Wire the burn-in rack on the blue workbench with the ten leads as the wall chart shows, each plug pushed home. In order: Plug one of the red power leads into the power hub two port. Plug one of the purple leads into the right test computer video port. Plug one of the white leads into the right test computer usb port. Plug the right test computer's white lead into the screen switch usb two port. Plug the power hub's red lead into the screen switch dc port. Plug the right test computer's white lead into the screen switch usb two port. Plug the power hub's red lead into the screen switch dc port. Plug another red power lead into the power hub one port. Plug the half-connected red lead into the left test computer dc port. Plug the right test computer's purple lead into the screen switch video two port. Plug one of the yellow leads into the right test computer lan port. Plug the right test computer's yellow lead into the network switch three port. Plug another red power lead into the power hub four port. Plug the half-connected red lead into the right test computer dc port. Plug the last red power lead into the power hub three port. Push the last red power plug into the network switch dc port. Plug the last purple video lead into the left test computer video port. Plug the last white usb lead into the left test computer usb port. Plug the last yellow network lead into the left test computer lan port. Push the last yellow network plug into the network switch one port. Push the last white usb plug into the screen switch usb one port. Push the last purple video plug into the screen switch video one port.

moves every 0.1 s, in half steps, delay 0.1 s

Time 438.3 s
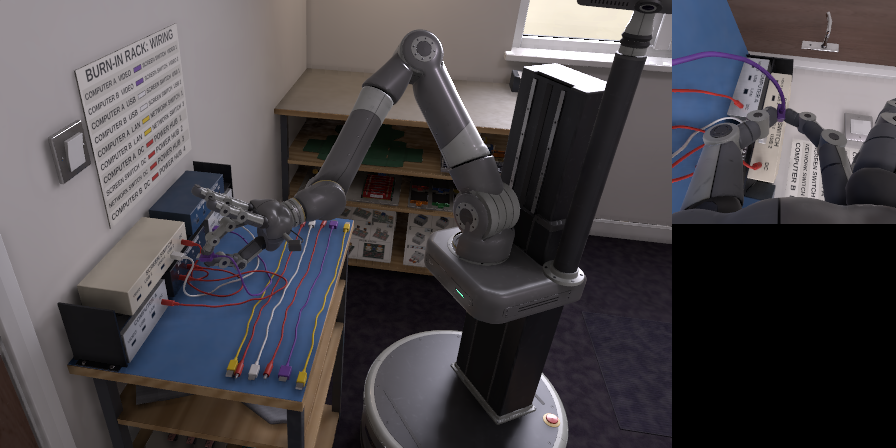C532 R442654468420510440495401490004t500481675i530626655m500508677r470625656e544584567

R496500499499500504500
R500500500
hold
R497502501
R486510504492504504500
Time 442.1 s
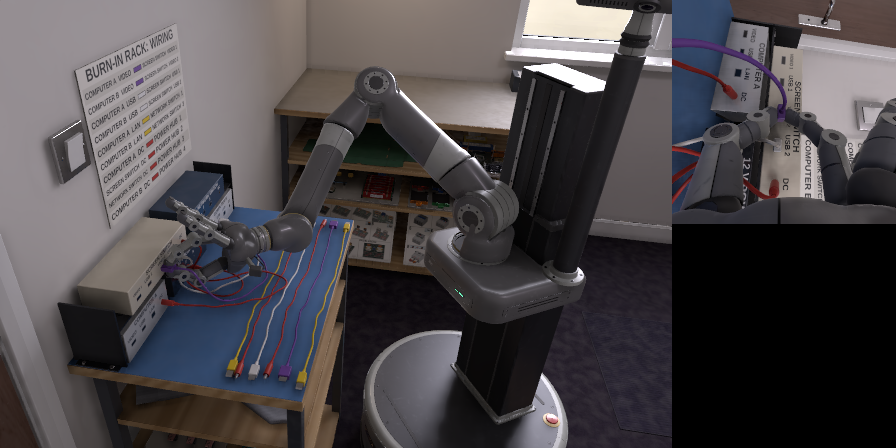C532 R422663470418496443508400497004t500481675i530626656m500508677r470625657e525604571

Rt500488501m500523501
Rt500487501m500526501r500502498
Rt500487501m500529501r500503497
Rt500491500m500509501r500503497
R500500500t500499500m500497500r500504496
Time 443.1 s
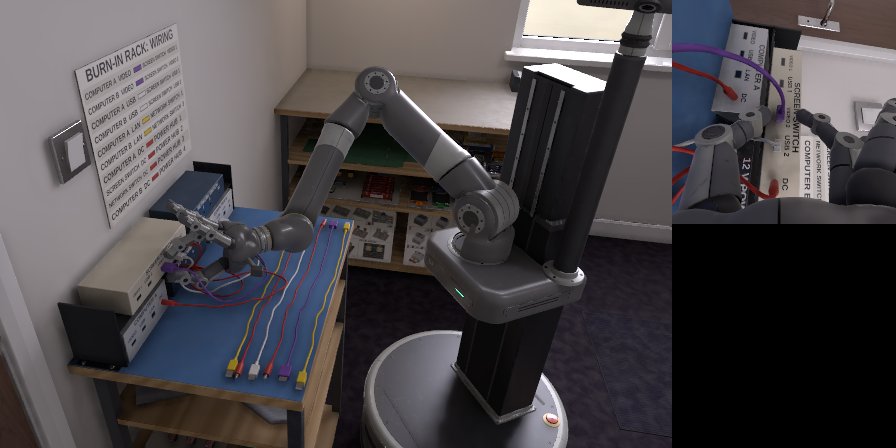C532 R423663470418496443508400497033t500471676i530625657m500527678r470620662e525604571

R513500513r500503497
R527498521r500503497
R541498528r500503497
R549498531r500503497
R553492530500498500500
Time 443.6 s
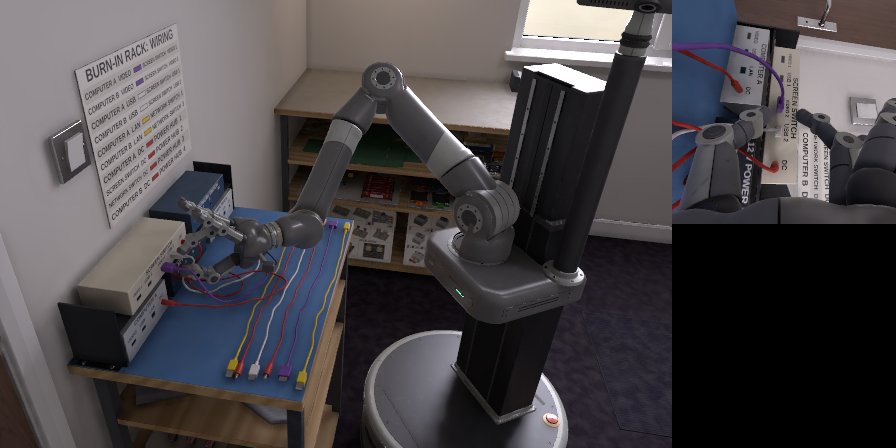C532 R431663476418496443508400497032t500471676i530625657m500527678r470616664e532601576

R554484526503498497500
R552468521507498492500t500501499
R546454513508496488500t500500499r500506495
R535456508508496490500
R522468505507496492500t500499500
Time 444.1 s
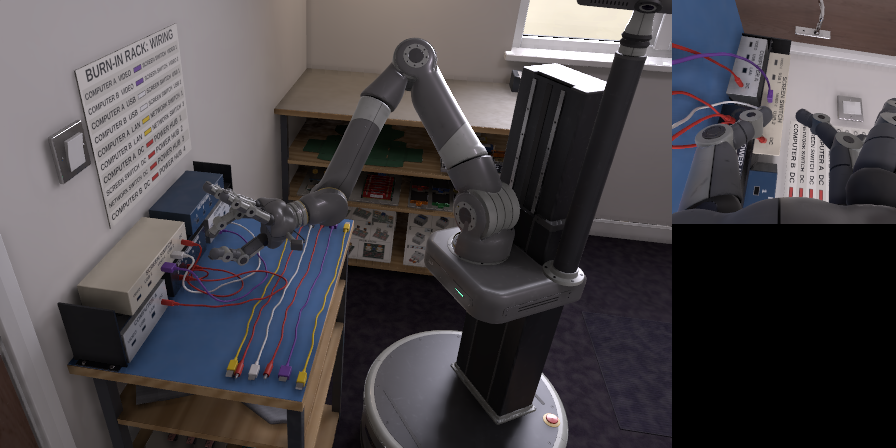C532 R445654481419505441500400491032t500472675i530625657m500527678r470617663e551584573

R508484503r500505496
R503494499r500505496
Rr500505496
Rr500504496
R500500500501500498500
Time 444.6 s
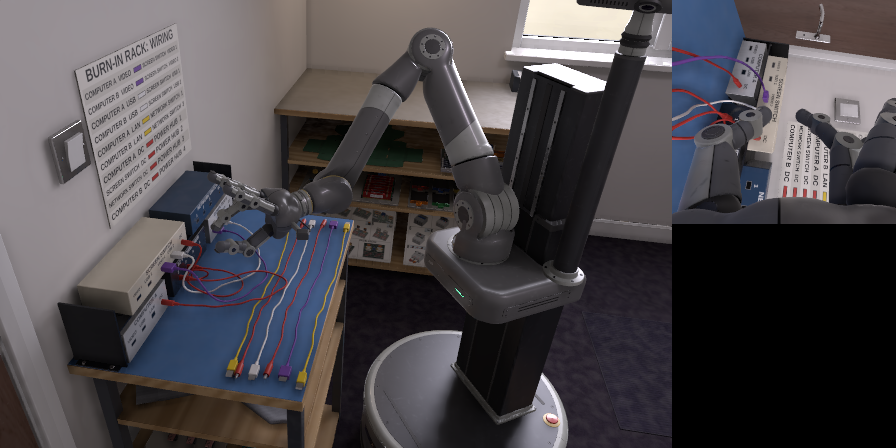C532 R446652481420507440499401490032t500471675i530625657m500527678r470623659e555581572

R493502496509502492500r500503497
R487504489518506485500r500505496
R486504485521506482500r500503497
R486502485520506479500r500502498
R486504485520506477500
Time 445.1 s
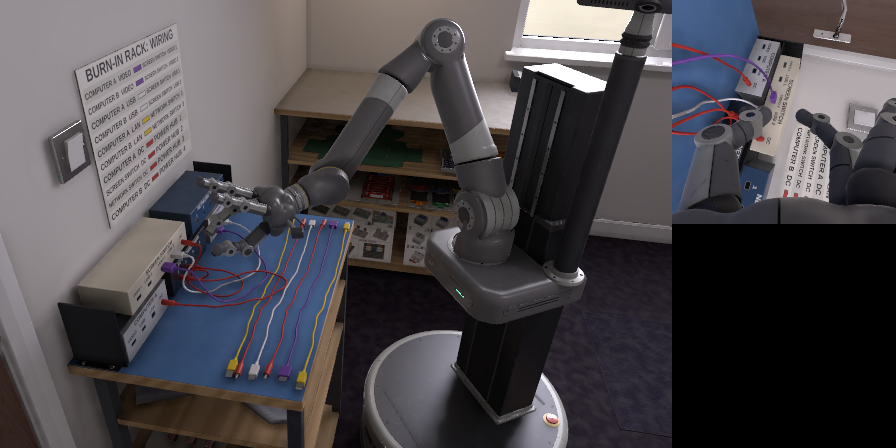C532 R443654479420526446484404476032t500471675i530625657m500526678r470624657e560570557

R487502483522506478500
R488502485522506478500
R490502486522506478500
R494500487522504478500
R496498488523504476500
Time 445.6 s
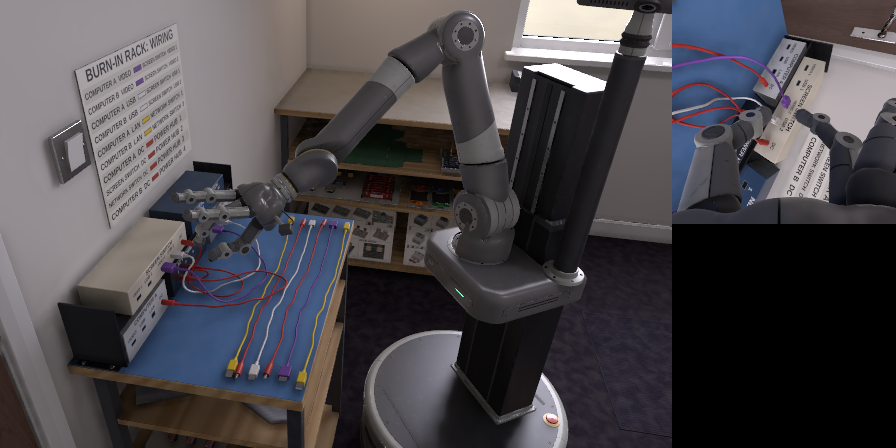C532 R440655475426553458464416459032t500471675i530625657m500526678r470625657e564564541

R497498489523502476500
R503496486524500478500
R507494492526498479500
R511492491526494479500
R515492494528492480500
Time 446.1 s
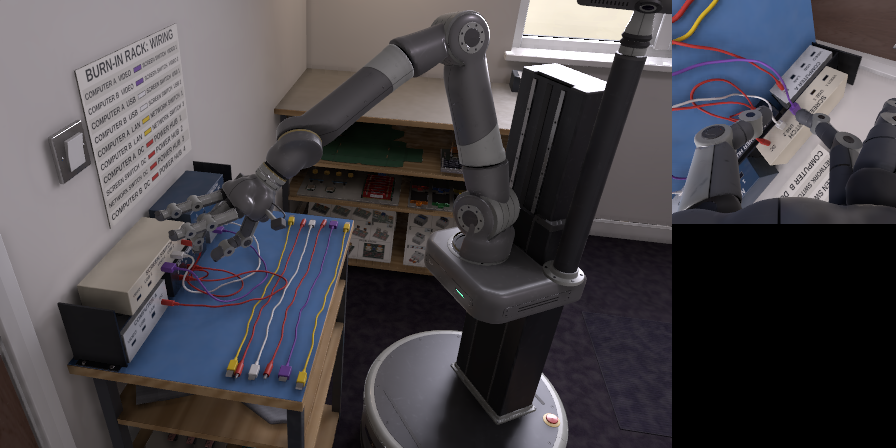C532 R441654472440575472449437441032t500471675i530625657m500526678r470625657e563563534

R518490496532490481500
R521488492533486484500
R523490495533484484500
R524490497535482484500
R527488496534480486500
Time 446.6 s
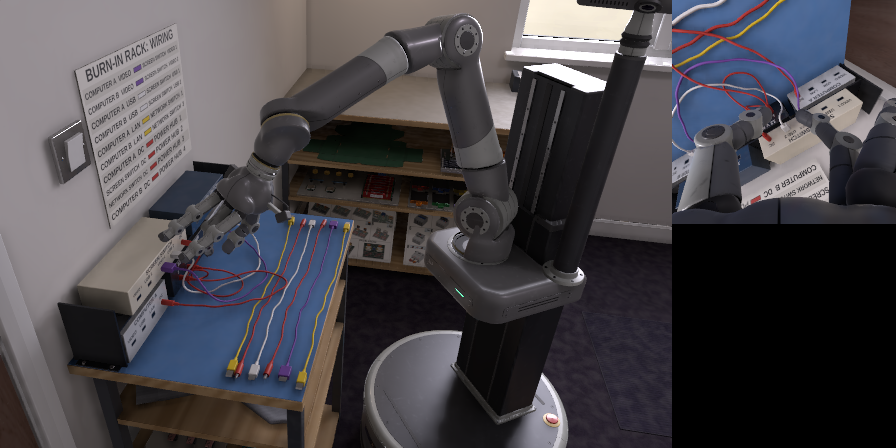C532 R447652471456589490452467419032t500471675i530625657m500526678r470625657e558563530

R526490498534482488500
R526490498533482490500
R526490498532482492500
R523490499528484492500
R513496498516490495500
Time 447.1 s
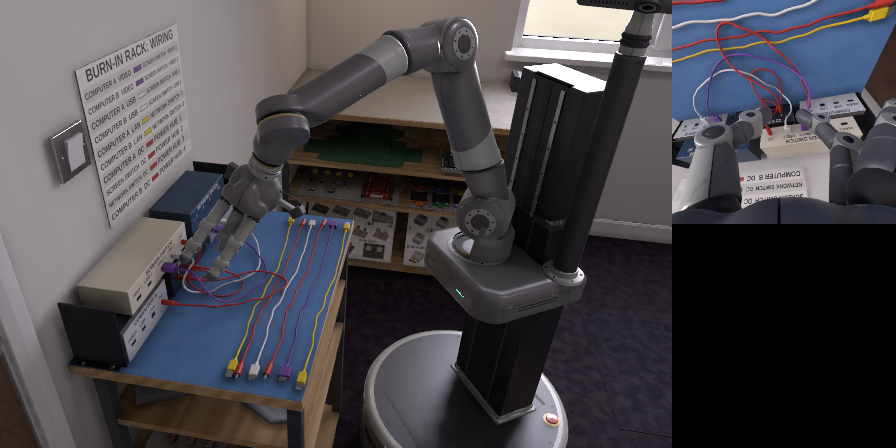C532 R455648471464593510466497406032t500471675i530625657m500526678r470625657e555564524

hold
R500502500503500499500
R502500501
hold
hold
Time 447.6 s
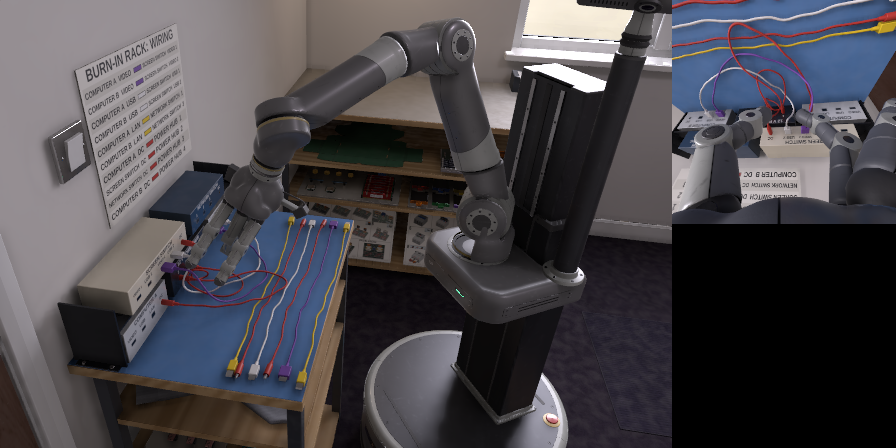C532 R455649471465593513467500406032t500471675i530625657m500526678r470625657e554564524

Rt500491504m500509503
Rt500470507m500530506
Rt500450504m500549503
Rt500447497m500552497
Rm500536494
Rt500479494
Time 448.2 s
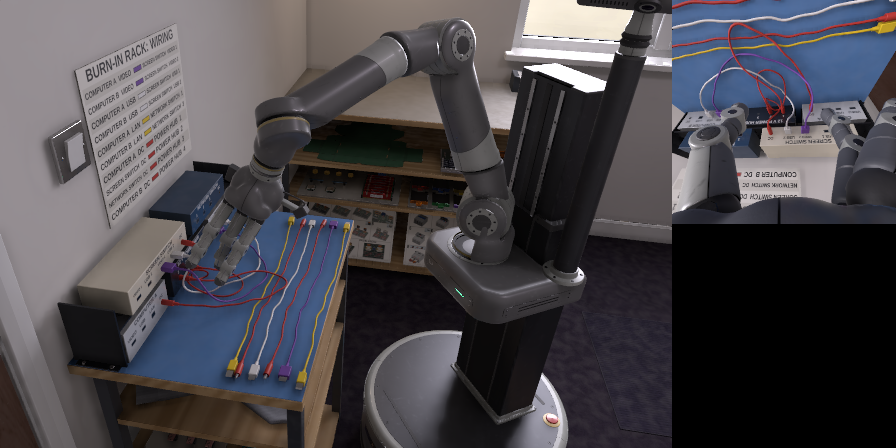C532 R455649471465593513467500406135t500422681i530625657m500580681r470625657e554564524

hold
hold
R500502494498492499500t500501499m500496500
R500506487499484497500t500510499m500488500
R501508484497478495500t500511500m500488500
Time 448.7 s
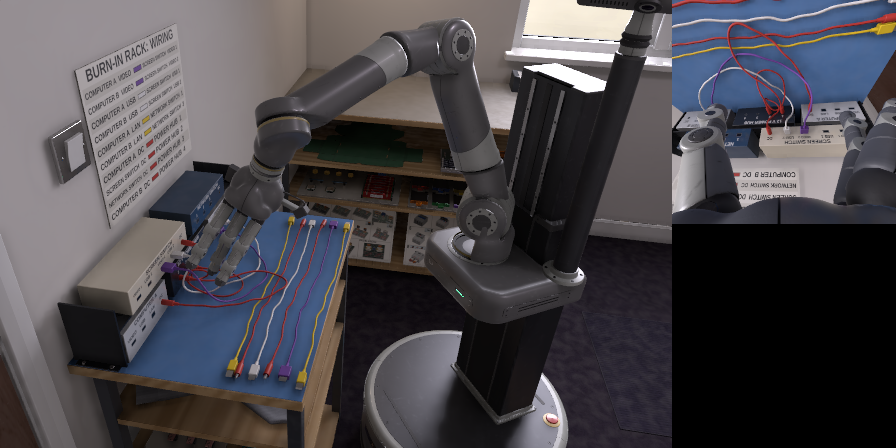C532 R455649470465593510471500404153t500411676i530625657m500587678r470625657e554564524

R501510477496474494500t500510499m500489499
R502512473496468494500t500508499m500489499e480512521
R502514469498464493500t500507500m500489500
R499516470499462491500t500506500m500488500
R501516466497460491500t500507500m500487500
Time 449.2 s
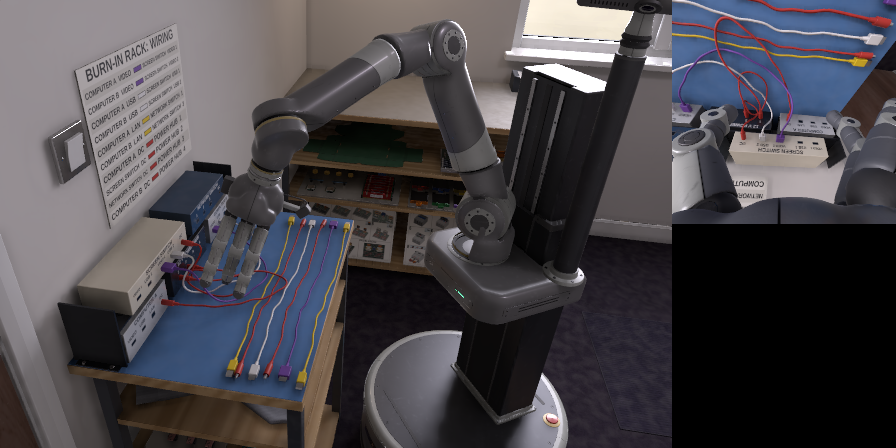C532 R456652463469595499500499400119t500425676i530625657m500568678r470625657e548568529

R502516467497460491500t500508499m500488500
R502514469499462491500t500508499m500488500
R502516467499462491500t500508500m500488498
R501516466499462491500t500509500m500488494
R501516466501462492500t500510500m500488488
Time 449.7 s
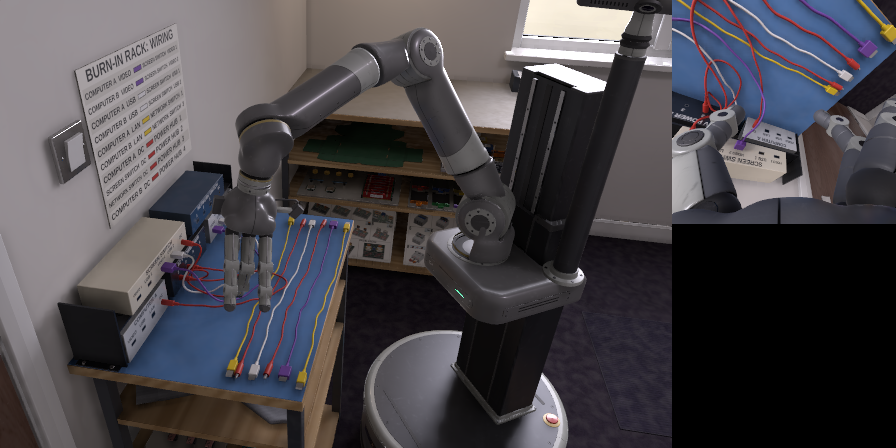C532 R456657454480597488537496407089t500436676i530625657m500548677r470625657e537575532

R501516465503462492500t500510500m500487485
R501516465503462492500t500510500m500489489
R501516466503460492500t500510498m500490494
R501516466503460492500t500512491m500491498
R501518466504462493500t500512487m500487499e457536477
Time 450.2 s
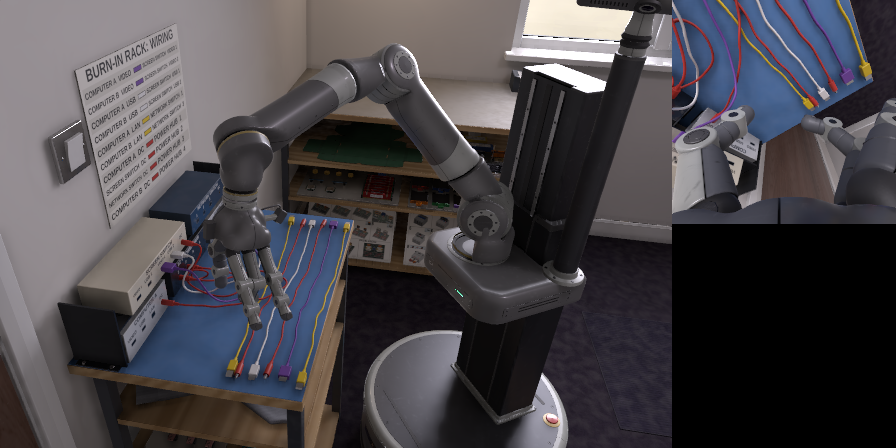C532 R457661444493599485569494428056t500450675i530625657m500529661r470625657e525583528

R501518466504462493500t500512485
R501518465504462493500t500511489m500495500
R503518465506462494500t500508494m500497500
R501518465508462496500t500506498
R501518465508462496500t500505500
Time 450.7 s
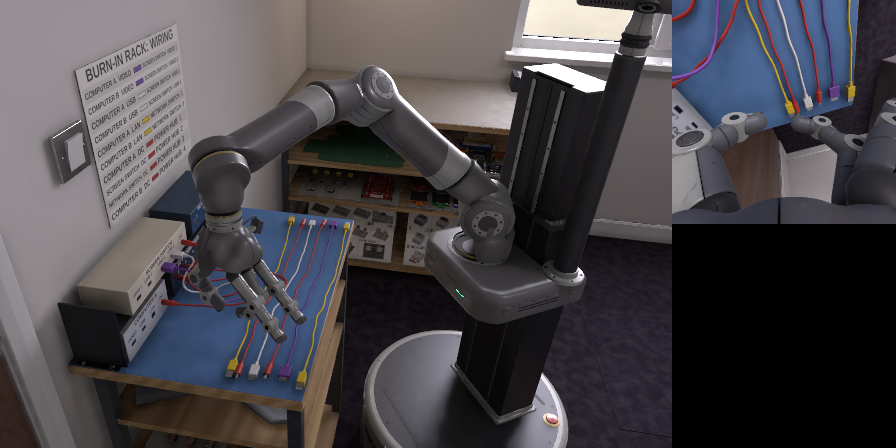C532 R458666434505599490590491458027t500468657i530625657m500518660r470625657e516592517

R503518465508462496500t500505501
R502522467508464496500t500507501
R501526471505470497500
R502532482503482499500t500506500
R500534494502492501500t500505500
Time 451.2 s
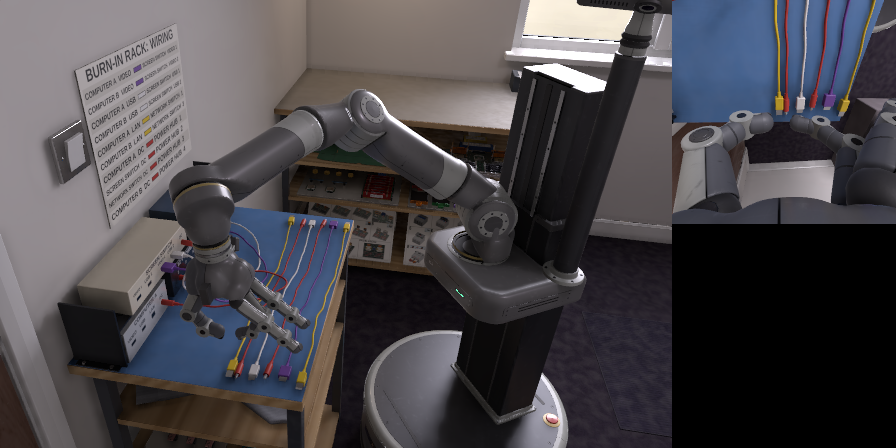C532 R458672426511599498599489489019t500476658i530625657m500517660r470625657e512600505

R500528500t500502498i500499501m500495498r500498501
R500520500t500502499i500499500m500500501r500500499
R500510500t500502498i500499501m500496498r500499501
Rt500501501i500501499m500502501r500502499
Ri500504496
